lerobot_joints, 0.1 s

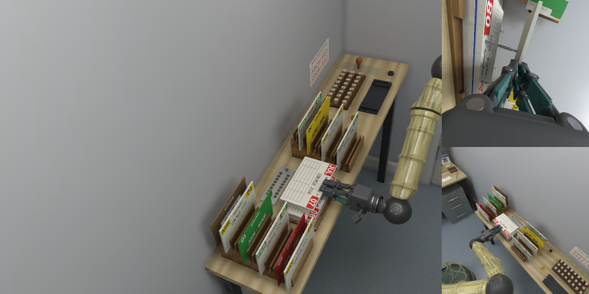R joints 112 40 46 135 -8 92 32, 725 -138 99, 100 -2 0, 0 0 100, 4. Torso joints 458. Base. Camera 367 791 1317, 46 -55 -70, -85 -49 -17
{"j1.pos": 112.2, "j2.pos": 40.4, "j3.pos": 46.4, "j4.pos": 135.1, "j5.pos": -7.7, "j6.pos": 91.5, "j7.pos": 32.0, "grip.pos": 4, "t1.pos": 457.6, "forward.pos": 0.0, "left.pos": 0.0, "turn_left.pos": 0.0}

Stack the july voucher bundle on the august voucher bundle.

{"j1.pos": 112.4, "j2.pos": 40.6, "j3.pos": 46.3, "j4.pos": 135.2, "j5.pos": -7.5, "j6.pos": 90.8, "j7.pos": 31.8, "grip.pos": 0, "t1.pos": 457.7, "forward.pos": 0.0, "left.pos": 0.0, "turn_left.pos": 0.0}
